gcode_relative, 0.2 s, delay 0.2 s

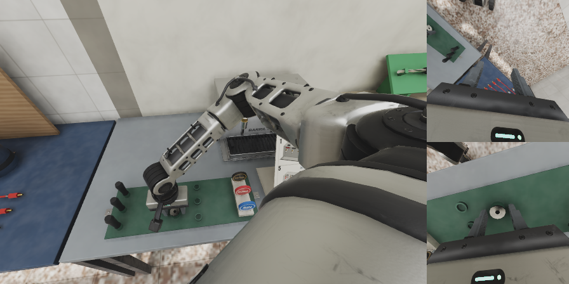R 344 -98 777, 0 0 -100, 57 82 0, 47. L 320 330 1159, 1 0 -100, 0 100 0, 61. Base. Head -42 47. Camera 100 -53 1341, 51 -45 -73, -66 -75 0

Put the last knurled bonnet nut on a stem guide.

T1 G91 G1 X0.0 Y0.0 Z0.0 A0.0 B0.0 C0.0 S6.6
